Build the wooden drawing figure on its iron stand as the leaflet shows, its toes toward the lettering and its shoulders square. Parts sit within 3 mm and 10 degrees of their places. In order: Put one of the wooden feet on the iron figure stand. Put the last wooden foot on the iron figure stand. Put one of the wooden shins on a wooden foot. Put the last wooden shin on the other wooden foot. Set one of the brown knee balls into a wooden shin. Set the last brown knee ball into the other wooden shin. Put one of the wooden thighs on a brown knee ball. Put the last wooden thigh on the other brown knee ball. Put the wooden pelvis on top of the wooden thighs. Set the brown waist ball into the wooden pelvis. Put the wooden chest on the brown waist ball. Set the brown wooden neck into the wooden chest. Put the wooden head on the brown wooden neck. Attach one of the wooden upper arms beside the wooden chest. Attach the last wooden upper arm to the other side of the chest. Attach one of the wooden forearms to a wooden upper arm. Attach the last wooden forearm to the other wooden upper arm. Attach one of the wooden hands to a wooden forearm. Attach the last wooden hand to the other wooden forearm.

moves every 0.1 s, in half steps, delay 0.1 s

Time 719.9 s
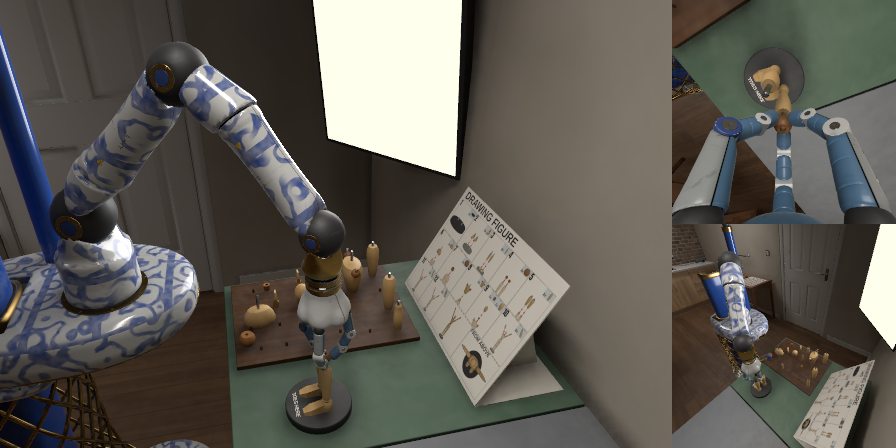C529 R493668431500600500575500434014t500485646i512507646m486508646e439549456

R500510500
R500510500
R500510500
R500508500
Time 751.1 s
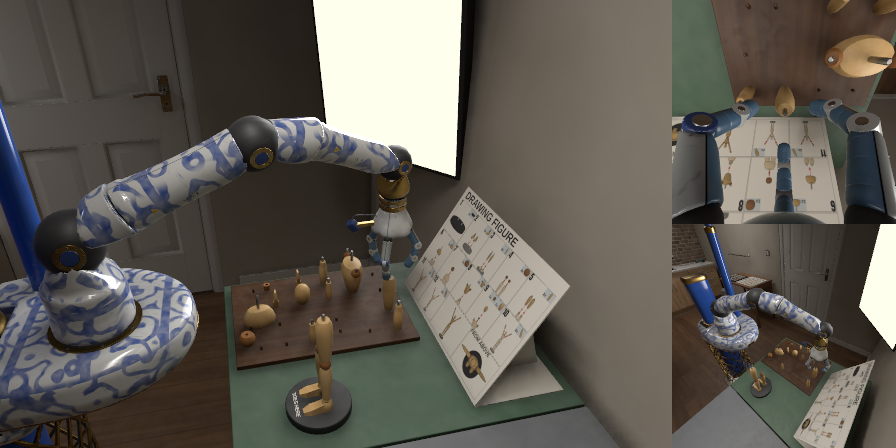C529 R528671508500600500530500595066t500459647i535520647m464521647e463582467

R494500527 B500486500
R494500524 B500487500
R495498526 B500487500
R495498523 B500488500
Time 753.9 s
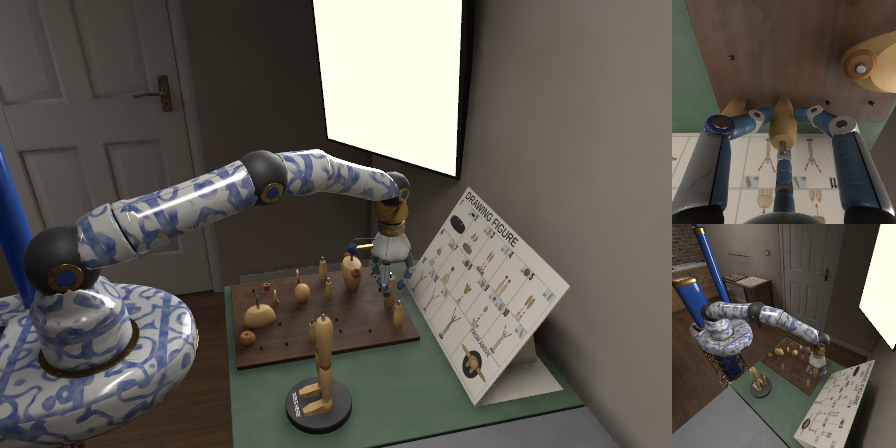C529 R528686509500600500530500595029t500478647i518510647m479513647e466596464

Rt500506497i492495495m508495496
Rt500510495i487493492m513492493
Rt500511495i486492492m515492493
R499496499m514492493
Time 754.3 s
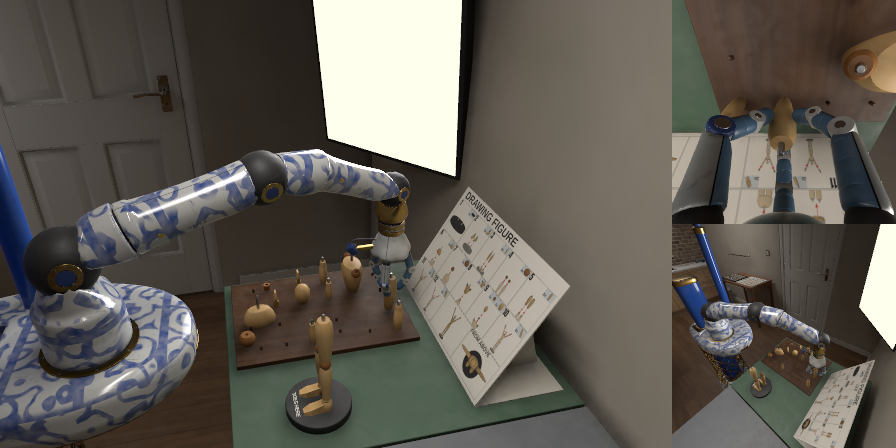C529 R528686509500600500530500595026t500479646i517509646m480511646e466596464

R499482499i487493494
R497466494
R486456477500502500500
R474454454500506500500
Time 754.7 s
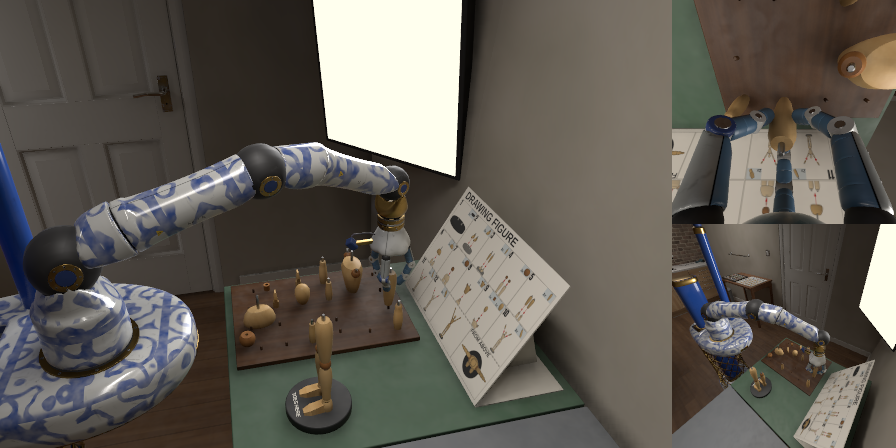C529 R527681508500600500530500595026t500479646i517509646m480512646e465592463

R463448436500510500500
R457444425499514501500
R453444421499516501500
R451446420500516503500
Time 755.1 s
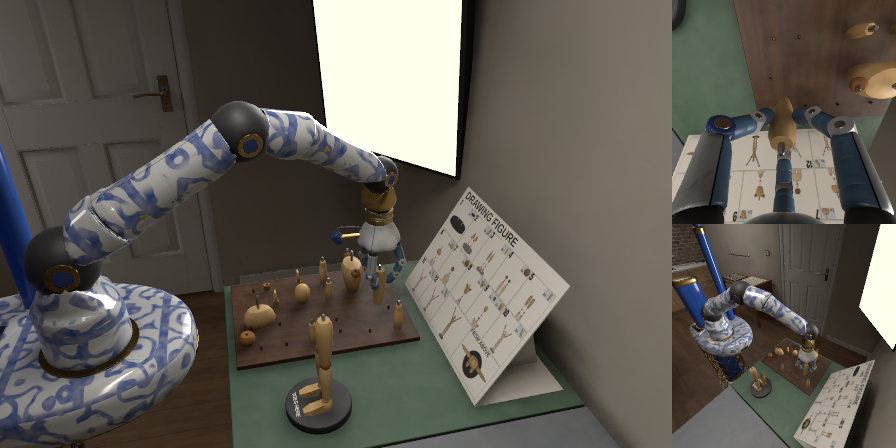C529 R519670493501600500538499592026t500479646i517509646m480512646e461571453

R453448419500516503500
R453448419499516501500
R454448420497518503500
R454448420499518504500
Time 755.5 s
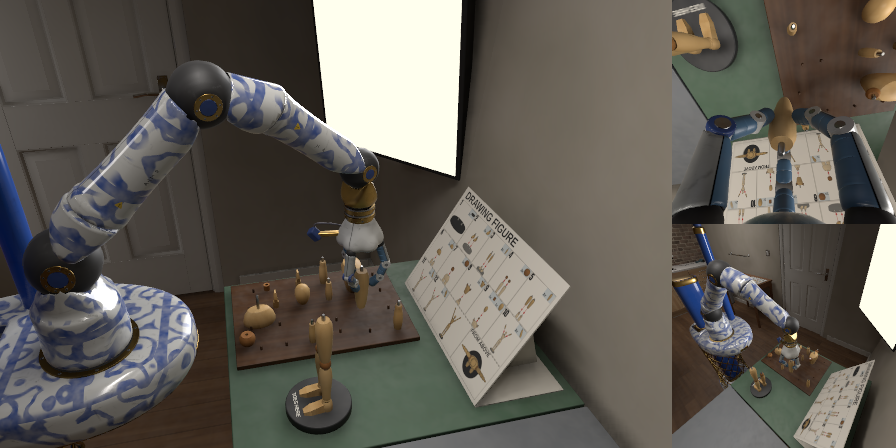C529 R509659475502600501549499587026t500479646i517509646m480512646e450553442

R454448420500516503500
R451450420499516501500
R451450420499516501500
R456454421500514503500
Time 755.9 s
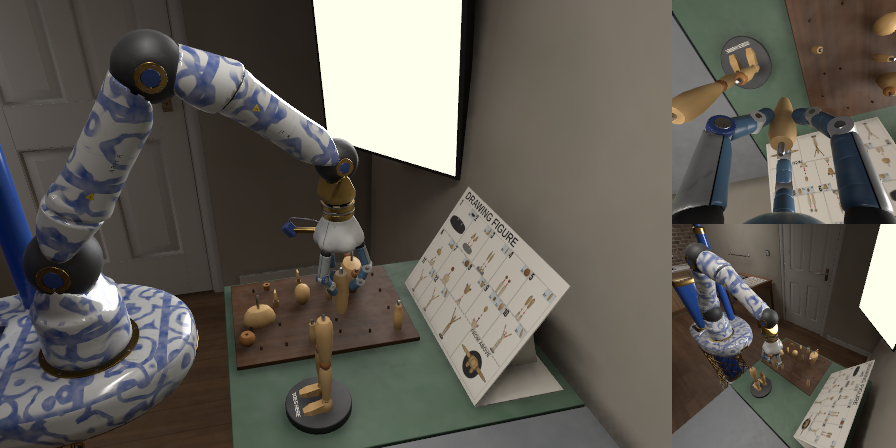C529 R498647457502600500560499580026t500479646i517509646m480512646e437540433

R459462430500512503500
R468474443
R480494465
R491512483499502501500
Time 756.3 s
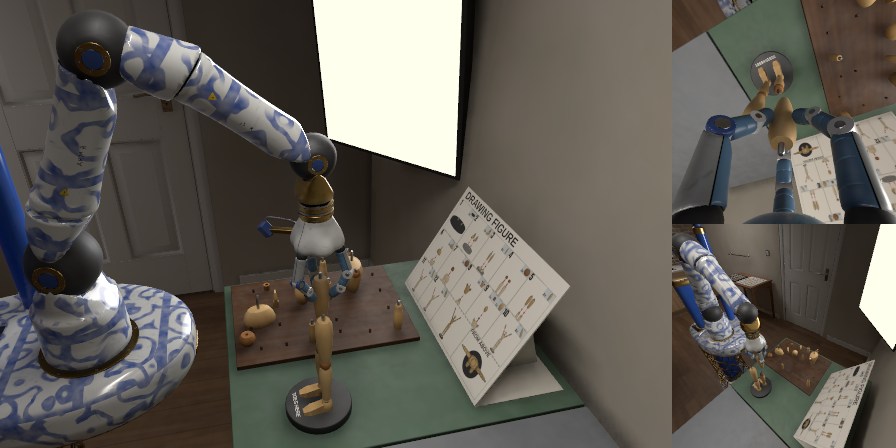C529 R490640443501600501565499576026t500479646i517509646m480511646e424534427

hold
R500504500499500501500
hold
hold
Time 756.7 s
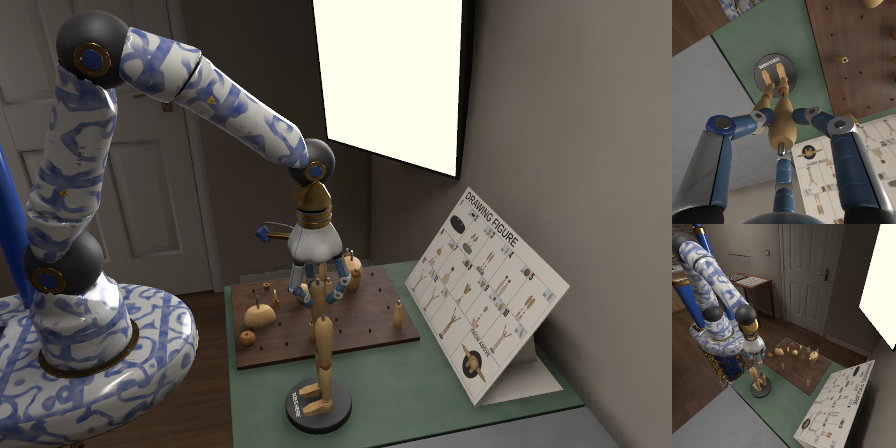C529 R490642442500600500566500575026t500479646i517509646m480512646e424534427

hold
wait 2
R500500500
R500504500499500499500
R500508500496500496500
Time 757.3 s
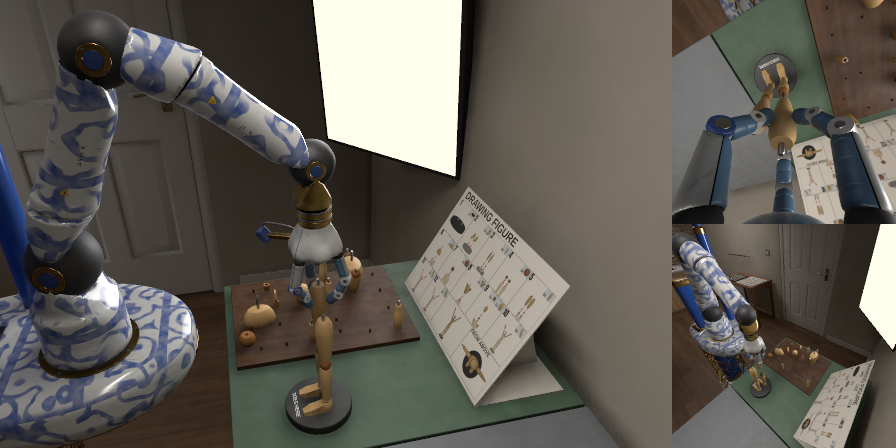C529 R490643442501600500566500575026t500479646i517509646m480512646e424534427

R500510500496500496500
R500510500497500497500
R500510500
R500510500
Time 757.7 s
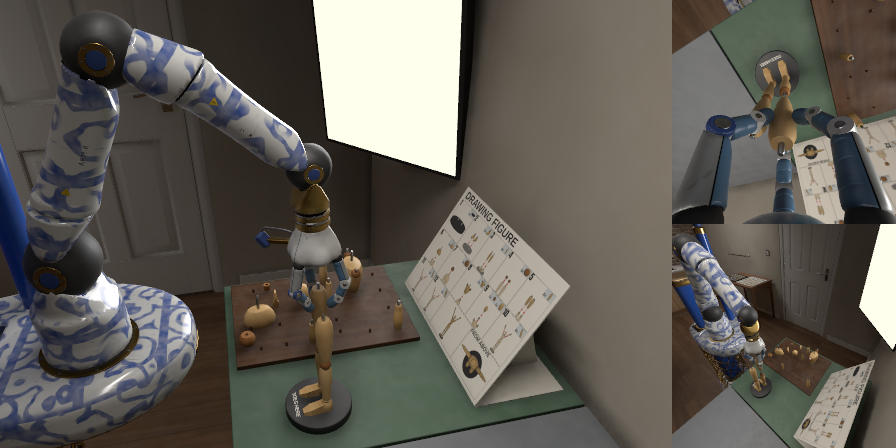C529 R490645442503600497566500575026t500479646i517509646m480511646e424534427

R500510500
R500510500
R499510499
R499510499
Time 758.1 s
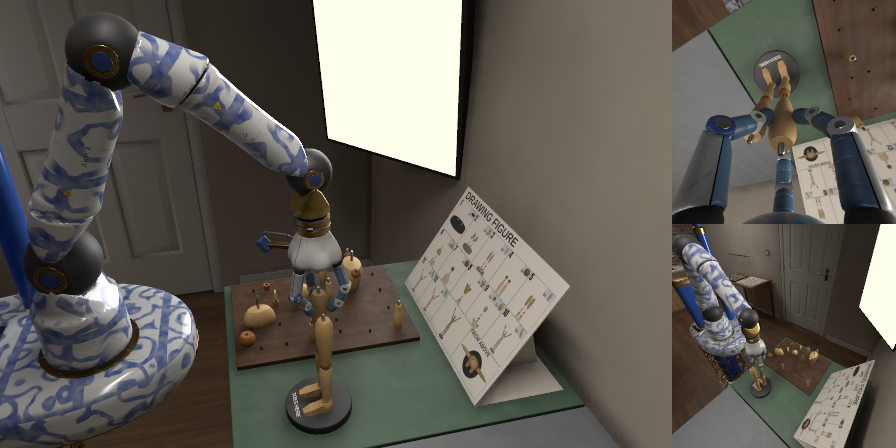C529 R490647442503600497566500575026t500479646i517509646m480512646e426534428

R500510500
R500510500
R500508500
R500506500
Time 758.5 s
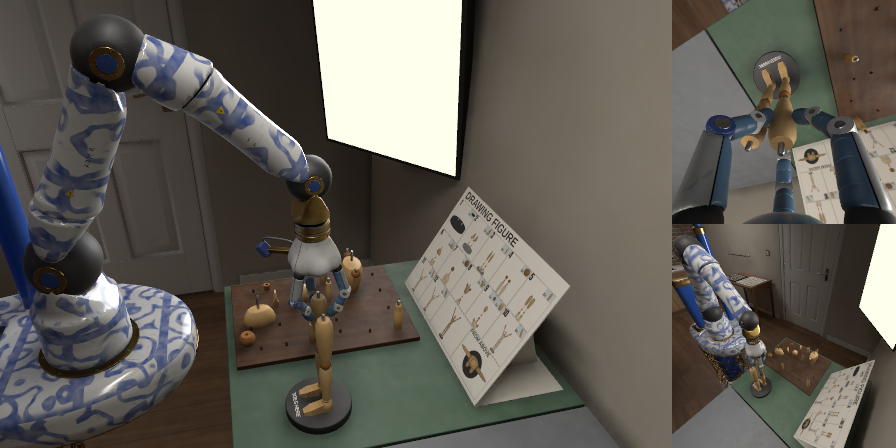C529 R490650442503600497566500575026t500479646i517509646m480511646e427535428

R500506500
R501506499i488494494
R501506499
R500506500
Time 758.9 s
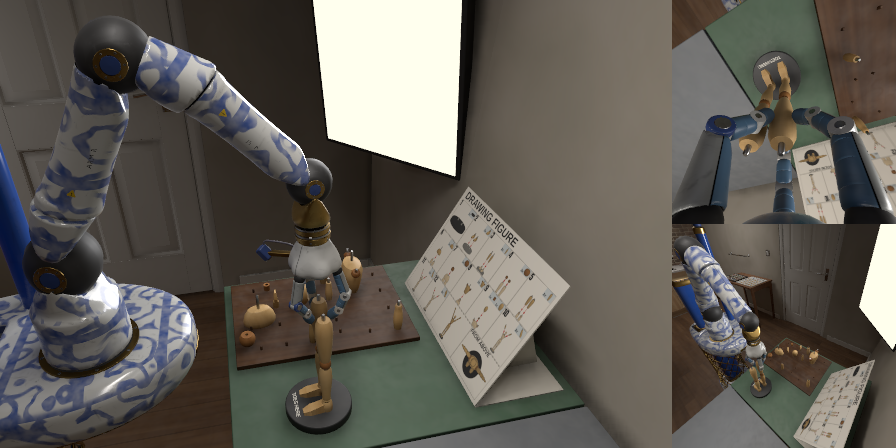C529 R490651442503600497566500575026t500479646i517509646m480512646e428535428

R499508501
R500508500
R500508500
R499506499
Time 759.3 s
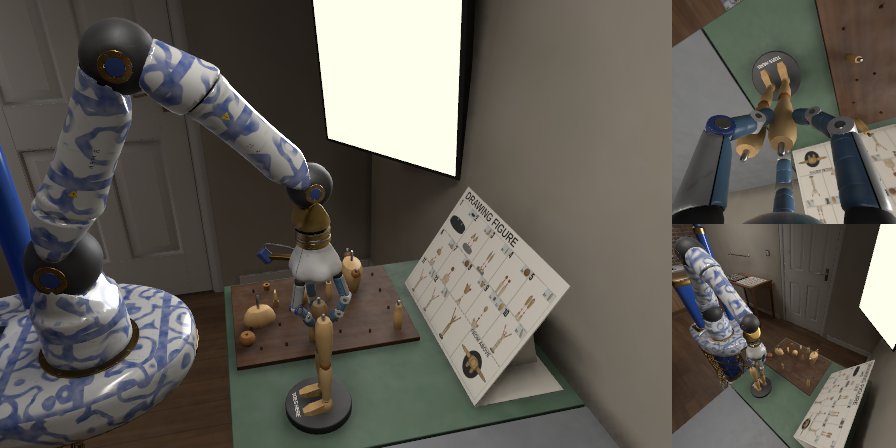C529 R490653442503600497566500575026t500479646i517509646m480512646e429536428

R500504500
R500502500
hold
hold
Rt500505498i494497498m507496497
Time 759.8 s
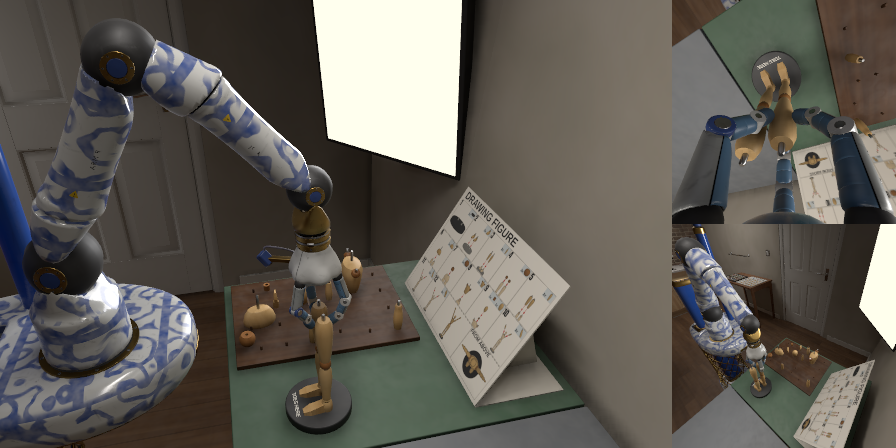C529 R490654442503600497566500575028t500478646i517510647m479512647e430536428

Rt500501500i499500500m501500500
Rt500499500i501500500m499500500
Rt500498500i501501500m499501500
Rt500498500i502501500m499501500
Rt500497500i502501500m498501500
Rt500492500i509505500m493504500
Rt500486500i514508500m488506500
Rt500483500i517510500m485509500
Rt500482500i518510500m483509500
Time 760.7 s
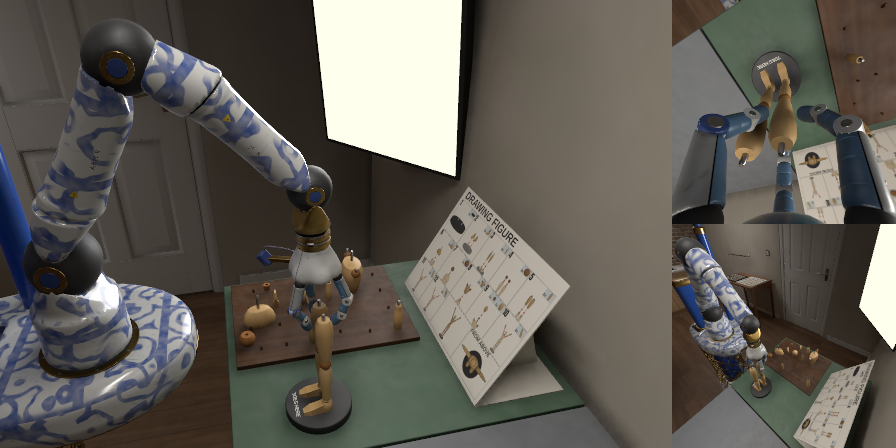C529 R490654442503600497566500575044t500469647i525514647m473516647e430536428

Rt500485500i515509500m487508500
Rm492505500
Ri505503500
hold
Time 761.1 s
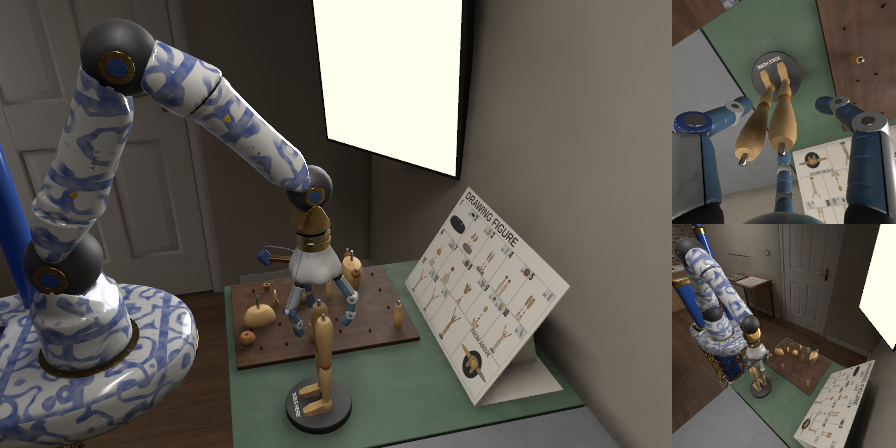C529 R490654442503600497566500575083t500450647i543525647m457525647e430536428

R500488500
R499466501
R497452503
R497452503
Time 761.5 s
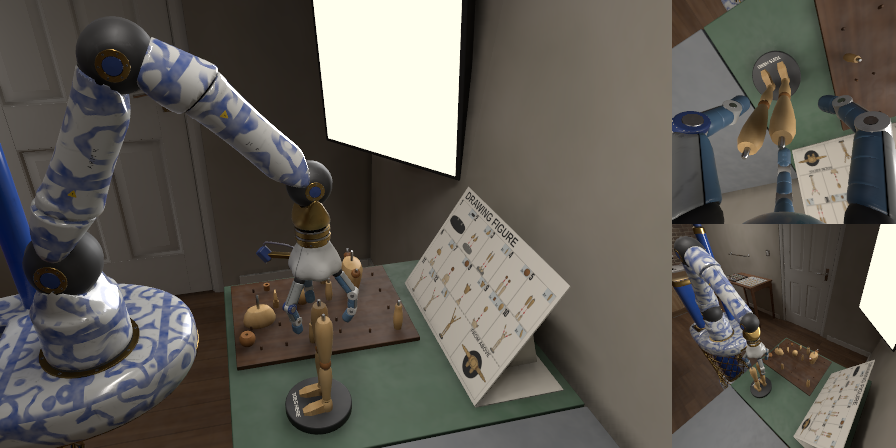C529 R490651442503600497566500575086t500449647i544526647m456526647e428535428

R491468513499494501500
R480494531499486501500
R471512544500470503500
R465522552500450503500
